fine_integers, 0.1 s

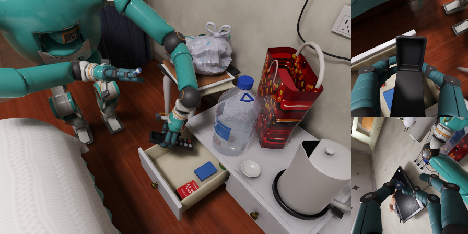R 514 157 676, 75 65 11, -47 64 -60, 25, tips 0 -31 147, 12 29 147, -12 -8 135. L 577 207 385, -18 -38 -91, -91 42 0, 43, tips 0 31 145, 12 -30 146, -12 -30 146. Camera 1076 -22 1086, -60 34 -72, 51 86 -2
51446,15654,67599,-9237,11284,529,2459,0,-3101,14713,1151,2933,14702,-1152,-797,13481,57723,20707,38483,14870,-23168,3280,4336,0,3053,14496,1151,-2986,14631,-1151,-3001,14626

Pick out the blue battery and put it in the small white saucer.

51444,15651,67590,-9237,11288,527,920,0,-1989,14523,1151,2939,14698,-1152,-1989,12615,58092,20718,37883,15080,-23051,3327,2878,0,-341,13086,1151,-344,13744,-1151,-334,13738
